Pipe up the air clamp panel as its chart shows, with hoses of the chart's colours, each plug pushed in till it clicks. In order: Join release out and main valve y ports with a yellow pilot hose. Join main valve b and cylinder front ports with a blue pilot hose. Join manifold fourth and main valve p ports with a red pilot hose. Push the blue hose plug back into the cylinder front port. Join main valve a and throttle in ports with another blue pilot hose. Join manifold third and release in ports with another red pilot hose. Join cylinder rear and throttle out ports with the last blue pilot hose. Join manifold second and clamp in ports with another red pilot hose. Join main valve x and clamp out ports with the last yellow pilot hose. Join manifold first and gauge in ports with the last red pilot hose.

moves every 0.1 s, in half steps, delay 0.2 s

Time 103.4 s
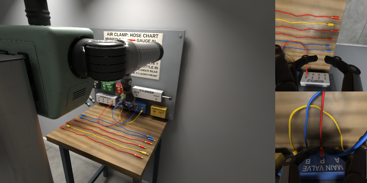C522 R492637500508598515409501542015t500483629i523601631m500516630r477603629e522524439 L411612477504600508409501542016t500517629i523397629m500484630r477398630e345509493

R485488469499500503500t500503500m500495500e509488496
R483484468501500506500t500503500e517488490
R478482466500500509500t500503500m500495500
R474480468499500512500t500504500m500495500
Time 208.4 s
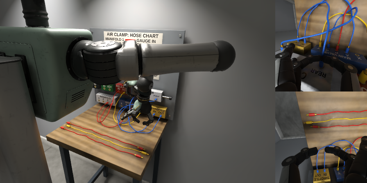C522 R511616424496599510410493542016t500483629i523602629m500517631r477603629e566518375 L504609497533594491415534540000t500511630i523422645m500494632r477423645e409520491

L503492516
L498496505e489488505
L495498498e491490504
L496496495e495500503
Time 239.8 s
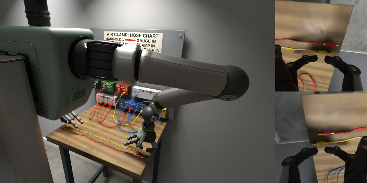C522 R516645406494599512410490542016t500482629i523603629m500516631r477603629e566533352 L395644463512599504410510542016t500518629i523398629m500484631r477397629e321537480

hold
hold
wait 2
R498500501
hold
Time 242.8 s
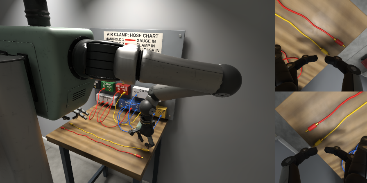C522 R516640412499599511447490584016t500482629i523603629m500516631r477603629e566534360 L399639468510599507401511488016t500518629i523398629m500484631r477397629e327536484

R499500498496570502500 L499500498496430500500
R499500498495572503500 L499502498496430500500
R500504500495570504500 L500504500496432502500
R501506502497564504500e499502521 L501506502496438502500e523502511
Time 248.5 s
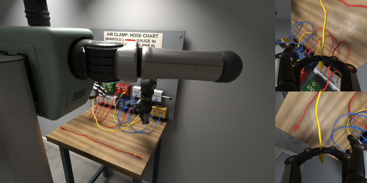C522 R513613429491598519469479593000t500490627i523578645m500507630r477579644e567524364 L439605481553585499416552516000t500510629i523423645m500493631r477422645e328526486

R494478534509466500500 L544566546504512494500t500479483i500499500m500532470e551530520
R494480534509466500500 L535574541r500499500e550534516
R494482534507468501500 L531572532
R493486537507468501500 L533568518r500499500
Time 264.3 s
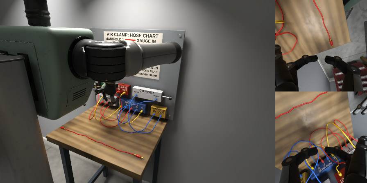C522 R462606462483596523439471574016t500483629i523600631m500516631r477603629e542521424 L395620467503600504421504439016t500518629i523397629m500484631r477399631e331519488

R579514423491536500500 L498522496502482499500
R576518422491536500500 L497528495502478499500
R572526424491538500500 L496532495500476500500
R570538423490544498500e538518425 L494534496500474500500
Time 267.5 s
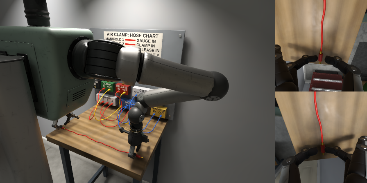C522 R505648402502600504545495589016t500483629i523600631m500516631r477603629e565542370 L390647457502600505456505410016t500518629i523397629m500484631r477399631e328540484

R499518503 L501518497
R499508498 L499508498
hold
Rt500499501 L499500498t500500501
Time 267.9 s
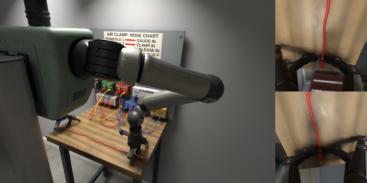C522 R505653404503600505546495589016t500483628i523600631m500516631r477603629e564545373 L391652458502600505456505410016t500518628i523397629m500484631r477399631e329543484

hold
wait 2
Rt500498502e497514484
Re494526469
Re494528468 Lt500500501
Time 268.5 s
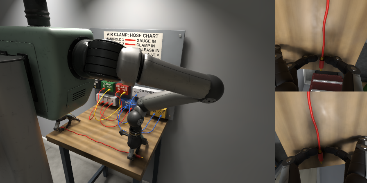C522 R505653404502600505546495589015t500483628i523600631m500516631r477603629e564545373 L391652458502600505456505410016t500517628i523397629m500484631r477399631e329544484

Re493528470
Rt500498503e492526473 Lt500501502
Re491526471
Re489526472
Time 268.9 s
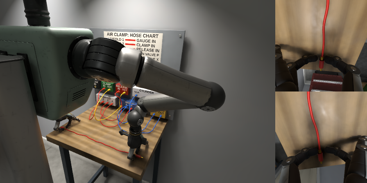C522 R505653404502600505546495589016t500483628i523600631m500516631r477603629e562551366 L391652458502600505456505410015t500517628i523397629m500484631r477399631e329543484

Rt500497503e490526474
R500502500e488528475
Rt500501501i500502498m500497500e490524478 Lt500498500m500502500r500498498
R501504497t500504500m500495500 L500502500t500496500m500505500
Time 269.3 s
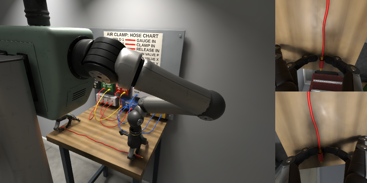C522 R505653404502600505546495589015t500483629i523600631m500516631r477603629e560556360 L391652458502600505456505410015t500517629i523397629m500484631r477399631e329543484

Rm500495500 L500504500
Rt500503501i500503497m500495500 Lt500496500m500505500r500498498
Rt500503501m500495500 Lt500501500m500502499
Rm500495500 Lt500493495i500504503m500515490r500500499
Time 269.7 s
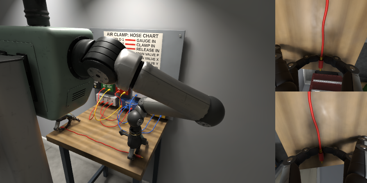C522 R505653404502600504546495589009t500486628i523599632m500512631r477603629e559559358 L391652458502600505456505410010t500515628i523397629m500487631r477399631e329544484

Rt500499500m500498499 Lt500485490i500506505m500525480r500503502
Rt500507495i500501499m500485490r500496503 Lt500481487i500506505m500528477r500505504
R502504499t500515489i500498501m500475479r500494505 Lt500484491i500506505m500522485r500506505
Rt500520486i500496504m500470473r500494505 Lt500488494i500506505m500518489r500507505
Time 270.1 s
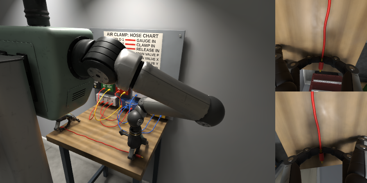C522 R505653404502600505546495589004t500487628i523599632m500509631r477603629e559559358 L391653458502600505456505410001t500513627i523400631m500493627r477403634e329544484

Ri500495504r500494505 Lt500486492i500507505m500521486
Ri500495503m500471475r500494505 Lt500484490i500507504m500524482
R499496498i500495504r500493505 L498496496t500482487i500507504m500527478
R501480497t500519487i500495504r500493504 L498480496t500481486i500507504m500529475r500505503
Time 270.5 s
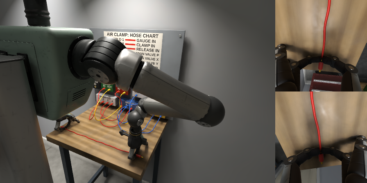C522 R505654404502600505546495589000t500489626i523595636m500506629r477596634e559559357 L391652458503600506456506410000t500511627i523406636m500493628r477407637e329544484

R499462498i500493504r500493504 L500460500497504499500t500482487i500507504m500529476r500505503
R500444504504496500500i500497502m500470474r500493504 L502440510499512498500t500483489i500507504m500526479r500504502
R498434514509488500500r500493504e514466511 L505428524503522496500t500485490i500506503m500524482r500503502e485452501
R494430534514474502500t500519486r500493504e518458509 L512424541508536494500t500487492i500502501m500521485r500502501
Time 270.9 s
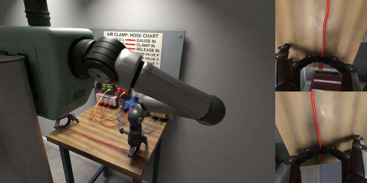C522 R505649404502600505546495589000t500489627i523589640m500507629r477588640e560557358 L391648458503600505455506411000t500510627i523414641m500493629r477412641e328541484

R492428553520462504500r500494503 L516424552510548493500t500489493i500499499m500518488
R490428558522456505500 L518424556509552491500t500491495i500496498m500515491r500498498
R488434554522460505500e504482476 L515434550507548492500t500493496i500494497m500511493r500497498
R487456542517472503500e492528473 L508458532506530495500t500495498i500493496m500508496r500495497
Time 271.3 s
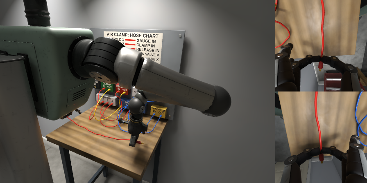C522 R504635412499599516530485594000t500489627i523586642m500507630r477581644e563549359 L394632467509599508434512426000t500510628i523418643m500493630r477415642e322531482

R490480520508484503500e475564476 L502482514504514498500i500493496r500494497
R501490506504494503500e467576467 L502492510502508499500t500494497m500509495r500495497
R510492502504498500500e469556468 L504492509502508499500t500495498i500496498m500508496r500497498
R506492504504498500500e485524483 L503492507502506499500t500496498i500497498m500506497r500495496
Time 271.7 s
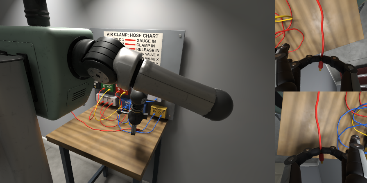C522 R501625421491596526509475596000t500489627i523586642m500507630r477579645e561553354 L396622474515598510419518444000t500511629i523411639m500493631r477410639e316526477

R502488508504496500500e495508498 L501492506502506499500
R500488509504494500500e498504501 L501492506502508499500i500498498r500492494
R498488510504494500500e498504501 L502492508501508497500
R497490508504494500500e498504501 L502492508501508497500i500499499r500497497
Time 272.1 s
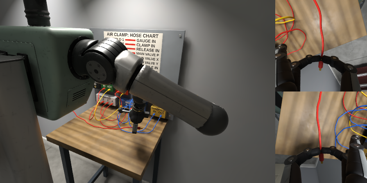C522 R502623422489595528506473596000t500489627i523586642m500507630r477579645e557561349 L397621477516598510416519449001t500511629i523406636m500493631r477406637e316525477

R499490507504494500500e497502499 L502492508502508499500r500499499
R499490507503494501500e498504501 L503492507502508499500i500500501
R500488509503494501500e499504503 L503490507502508499500r500503502
R497488508504494500500e498504501 L502492508502506499500
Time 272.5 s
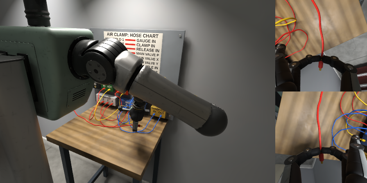C522 R502621425488594530502470595000t500489627i523586642m500507630r477579645e557561349 L397619479518598510413520454001t500511629i523405635m500493631r477402633e314525476

R495482513507488501500e498506501 L504492518503512496500i500499499
R485462534515474504500 L511496541506530495500
R474446557522462505500e511486519 L518504567509546491500
R462448569525456506500e516476534 L521524583509552491500i500501500
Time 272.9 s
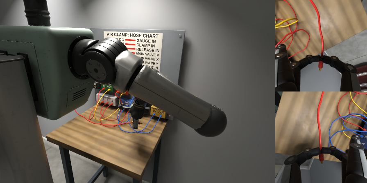C522 R501618427485593533496467594000t500489627i523586642m500507630r477579645e557562349 L398617482520598510411522461001t500511629i523405636m500493631r477405635e313524475

R453458573525456506500e514480544 L522542589509552491500
R442470574525458506500e501506555 L523552591511552490500
R437478572524462504500e487532561 L523554586512550492500i500499500r500499499
R432482567522462505500 L525552581510548493500
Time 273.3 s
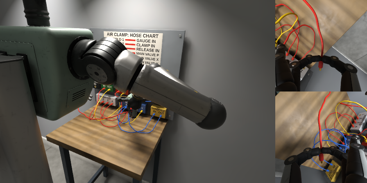C522 R493608442470586541471451582000t500489627i523587642m500506630r477579645e559559356 L403622498529596507404529496001t500511629i523405635m500493631r477405635e315525476

R429482569523462507500 L529548575510544493500i500499500
R429484571523462507500 L535542561508530494500i500498498r500499499
R435486568522464505500 L543532544505518496500e560514534
R435484564522464505500 L547522529
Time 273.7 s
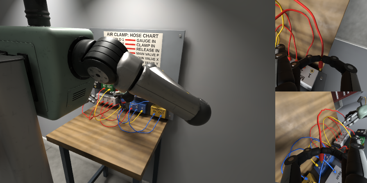C522 R478604458454577544452437561000t500489627i523587642m500506630r477579645e555567371 L409634517536593502411533532001t500511629i523403634m500493631r477405635e325529484

R442486556520468504500 L545516521r500499500
R457490540514476502500 L540514514
R473490526510484502500 L531510510
R485494511 L516504506503500501500r500501501
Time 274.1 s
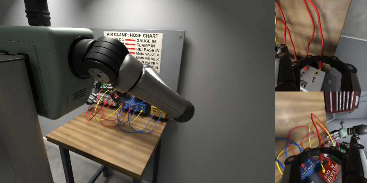C522 R464601472440568541441427536000t500489628i523587642m500506630r477579645e547573385 L419640525538592501415535539001t500511629i523405636m500493631r477403634e336532490

hold
Lr500500499
L500496496
Lr500501500
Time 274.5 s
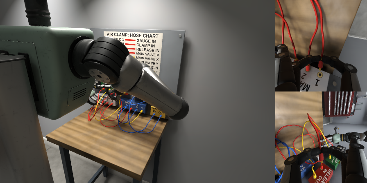C522 R460600476436566539440425528000t500489628i523587642m500506630r477579645e545574390 L423642527538593501415534540001t500511629i523405636m500493631r477403634e341534491

hold
hold
hold
hold
hold
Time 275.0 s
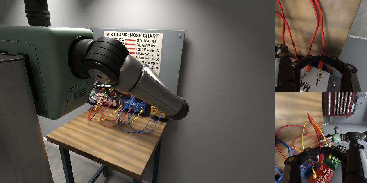C522 R460600476436566539440425528000t500489628i523587642m500506630r477579645e545574390 L423642526538593502415534540001t500511629i523405636m500493631r477405634e340534491

hold
R502498495
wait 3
L500496504
L501494511
L504492514
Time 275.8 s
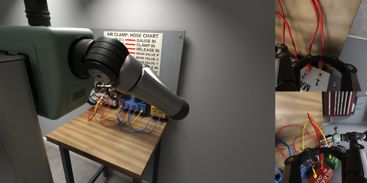C522 R460600476436566539440425528000t500489628i523587642m500506630r477579645e545574390 L423642526538593502415534540001t500511629i523405636m500493631r477405634e340534491

L504492514
L506496513
L507500510
L508504507
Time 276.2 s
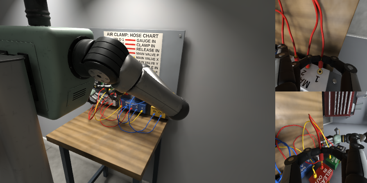C522 R460600476436566539440425528000t500489628i523587642m500506630r477579645e545574390 L423641530538593501415534540001t500511629i523405636m500493631r477405634e342533492

L507504510500500500500
L508498512
L506492513
L506484517i500496497m500507495
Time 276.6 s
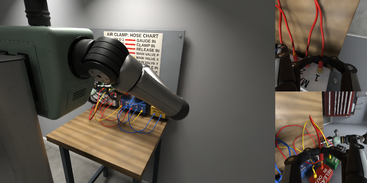C522 R460600476436566539440425528000t500489628i523587642m500506630r477579645e545574390 L425642532538593501415534540001t500511629i523405636m500493631r477405634e345534493

L508482521t500495497m500508495r500501501
L509482524i500497498m500509495
L510482526t500494496m500510494
L515482533t500493496r500501501
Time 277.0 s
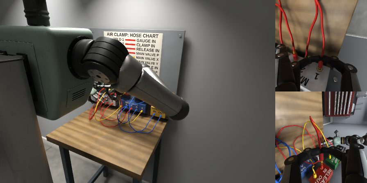C522 R460600475436566539440425528000t500489628i523587642m500506630r477579645e545574390 L425641533537593500415534540001t500511629i523403634m500492631r477405635e346534493

L520482537m500512493r500501501
L521480541t500492495i500501500m500512492
L523476544
L519478540t500491495i500502502m500514491r500502501
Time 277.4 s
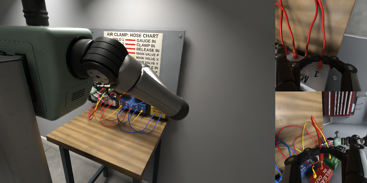C522 R460600475436566539440425528000t500489628i523587642m500506630r477579645e545574390 L424640534536593499415534539001t500511629i523402634m500492631r477406636e348534494

L516476539t500491494i500504503m500515490
L513482527e501488502
L509492514t500490493i500502501m500517488r500501501
L504494505t500489493i500502501r500502501
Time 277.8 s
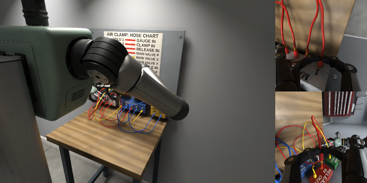C522 R460600475436566539440425528000t500489628i523587642m500506630r477579645e545574390 L425639535536593498414534539001t500511630i523405635m500492632r477408637e349534494

L501496497
L501496497i500503502m500519487r500502501
R500498496 Lt500488492m500519486r500501501
hold
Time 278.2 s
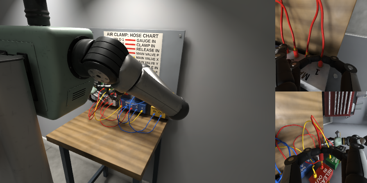C522 R460600476436566539440425529000t500489628i523587642m500506630r477579645e545574390 L425639535537593501415534539001t500511629i523408637m500492632r477410638e346533494

Lt500487491i500502501m500521485r500502501
Lm500521484r500502501
Lt500491494i500499500m500517488r500499500
Lt500506503i500493495m500498501r500493496
L500496500t500524508i500489492m500476507r500488491
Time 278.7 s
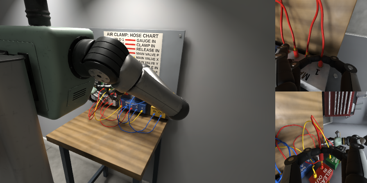C522 R460600476436566539440425528000t500489628i523587642m500506630r477579645e545574390 L425639535538593501415534539001t500511629i523412639m500492632r477412639e346533494

Lt500528508i500488491m500469508r500489491
Lt500526506m500472506
Lt500514502m500486502
Lt500506500
